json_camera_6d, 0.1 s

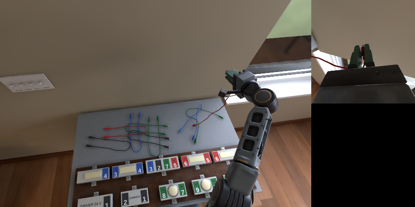R 318 -122 705, -28 -61 74, -28 -68 -67, 11. Base. Camera 1003, 2 -55 -84
{"arm": {"position": [0.318, -0.122, 0.705], "rotation": [-0.917, 0.397, -0.023, -0.279, -0.683, -0.675], "gripper": 0.011}, "base": [0.000, 0.000, 0.000]}

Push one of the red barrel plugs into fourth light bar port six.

{"arm": {"position": [0.319, -0.129, 0.694], "rotation": [-0.908, 0.418, 0.025, -0.319, -0.652, -0.688], "gripper": 0.000}, "base": [0.000, 0.000, 0.001]}
